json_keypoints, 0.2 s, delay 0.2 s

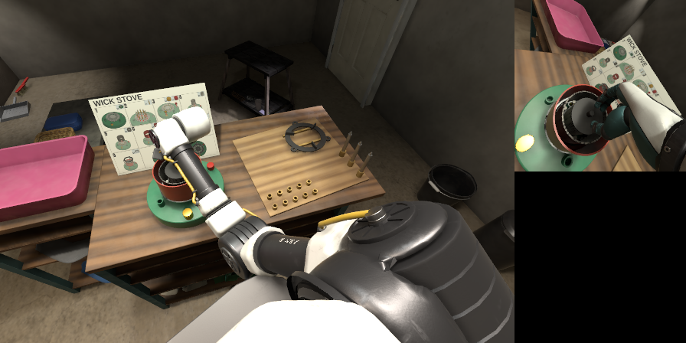R 595 -159 206, 3 -1 -100, 95 30 3, 26, tips 15 26 124, 24 67 125, 6 67 125, -10 41 65, -21 39 59. Base. Head -39 52. Camera 51 -49 775, 48 -39 -79, -62 -78 0
{"arm": {"points": [591.3, -158.0, 325.8, 573.0, -166.3, 205.3, 617.4, -152.6, 206.6], "thumb": [15.3, 25.9, 124.1], "index": [23.8, 67.2, 125.4], "middle": [6.5, 67.5, 125.0], "ring": [-9.8, 40.9, 65.0], "little": [-21.0, 39.5, 58.9]}, "base": [0.0, 0.0, 0.000], "head": [-0.674, 0.901]}

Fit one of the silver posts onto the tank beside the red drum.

{"arm": {"points": [569.9, -258.0, 331.4, 549.5, -261.5, 210.9, 595.7, -256.8, 211.9], "thumb": [15.5, 26.2, 124.1], "index": [23.8, 67.5, 125.4], "middle": [6.5, 67.8, 125.0], "ring": [-9.8, 40.0, 65.8], "little": [-20.8, 39.6, 58.6]}, "base": [-0.1, 0.2, 0.000], "head": [-0.673, 0.901]}
